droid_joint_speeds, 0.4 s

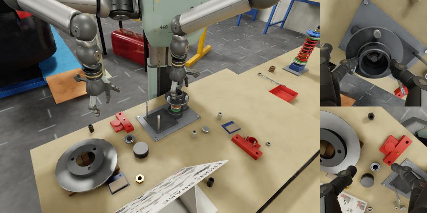R joints 126 70 -130 133 -78 5 -6, 373 -341 191, -1 0 -100, -91 41 1, 63, tips 0 -41 145, 23 103 129, 0 40 146, -23 103 129. L joints 110 -3 -111 133 -62 1 9, 268 -5 151, 1 3 -100, 83 -55 -1, 50, tips 0 36 145, 23 -79 145, 0 -31 147, -23 -79 145. Torso joints 798. Base. Camera 968 -192 707, -73 11 -67, 14 99 1

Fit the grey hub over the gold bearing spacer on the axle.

[0.00, 0.00, 0.00, 0.00, 0.00, 0.00, 0.00, 0.50, 0.000, 0.000, 0.000, 0.000, 0.000, 0.000, 0.000, 0.000, 0.000, 0.000, 0.000, 0.000, -0.11, -0.06, -0.14, -0.06, 0.05, -0.14, -0.04, 0.72, 0.000, 0.000, 0.000, 0.000, 0.000, 0.000, 0.000, 0.000, 0.000, 0.000, 0.000, 0.000, -0.001, 0.000, 0.000, 0.000]
